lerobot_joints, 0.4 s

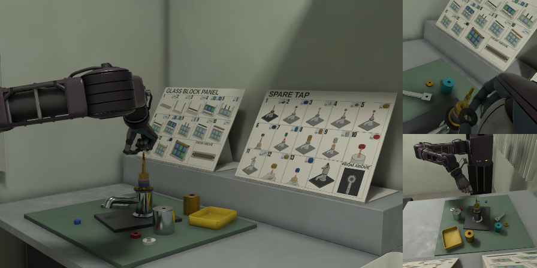R joints 107 57 -105 112 88 -46 46, 505 -113 1005, -11 32 -94, 95 32 1, 11, tips 15 23 90, 15 54 92, 5 38 55, -8 35 48, -18 34 44. Torso joints 622. Camera -186 -1143 1202, 67 74 -11, 74 -67 1
{"j1.pos": 106.7, "j2.pos": 56.5, "j3.pos": -104.5, "j4.pos": 111.7, "j5.pos": 88.3, "j6.pos": -45.5, "j7.pos": 45.8, "grip.pos": 13, "thumb_x.pos": 14.5, "thumb_y.pos": 22.6, "thumb_z.pos": 90.4, "index_x.pos": 14.8, "index_y.pos": 54.5, "index_z.pos": 91.5, "middle_x.pos": 5.1, "middle_y.pos": 37.6, "middle_z.pos": 54.7, "ring_x.pos": -8.0, "ring_y.pos": 34.6, "ring_z.pos": 48.4, "little_x.pos": -17.9, "little_y.pos": 33.8, "little_z.pos": 43.9, "t1.pos": 621.6}

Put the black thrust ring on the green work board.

{"j1.pos": 101.7, "j2.pos": 71.3, "j3.pos": -107.4, "j4.pos": 126.9, "j5.pos": 77.6, "j6.pos": -42.5, "j7.pos": 48.4, "grip.pos": 8, "thumb_x.pos": 14.4, "thumb_y.pos": 24.3, "thumb_z.pos": 89.4, "index_x.pos": 15.5, "index_y.pos": 50.4, "index_z.pos": 89.8, "middle_x.pos": 5.2, "middle_y.pos": 37.7, "middle_z.pos": 54.9, "ring_x.pos": -9.0, "ring_y.pos": 36.0, "ring_z.pos": 48.1, "little_x.pos": -18.0, "little_y.pos": 34.3, "little_z.pos": 44.2, "t1.pos": 621.6}
